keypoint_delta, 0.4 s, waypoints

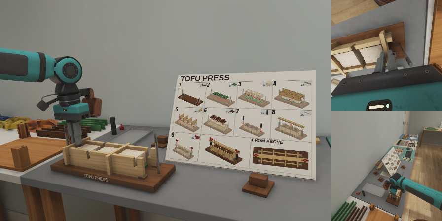R -308 245 756, 1 100 -1, -89 2 45, 9. Base. Camera 1185, -2 22 98, 100 7 0

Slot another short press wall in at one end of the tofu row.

R500505499493501505508500497 B500500500
